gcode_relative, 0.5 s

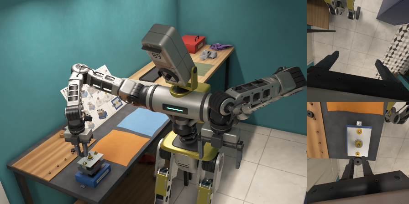R 355 -343 165, 0 0 -100, -28 96 0, 23. L 364 270 335, 0 0 -100, 0 100 0, 110. Base. Camera 1119 473 970, -76 -44 -47, -46 88 -7

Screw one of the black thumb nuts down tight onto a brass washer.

T1 G91 G1 X0.0 Y-1.3 Z-11.8 A0.0 B0.0 C0.0 S15.5
